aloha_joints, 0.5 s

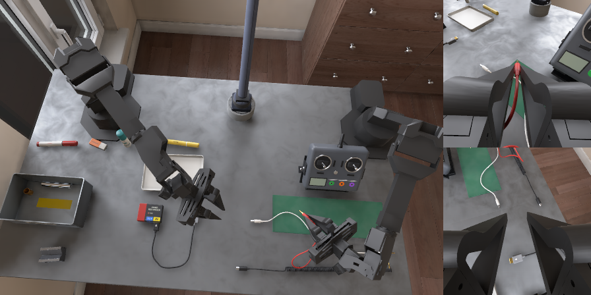R joints 44 14 91 25 36 133, 420 -53 176, 28 62 -73, 95 -29 12, 25. L joints 18 36 74 48 104 52, 410 201 123, -65 -55 -53, -62 78 -5, 7. Camera 579 -45 999, -39 -1 -92, -7 100 1
[0.315, 0.633, 1.292, 0.839, 1.808, 0.903, 0.10, 0.766, 0.245, 1.594, 0.433, 0.636, 2.327, 0.38]

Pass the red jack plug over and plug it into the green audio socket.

[0.344, 0.636, 1.212, 0.603, 1.993, 0.706, 0.03, 0.766, 0.245, 1.594, 0.433, 0.636, 2.327, 0.38]
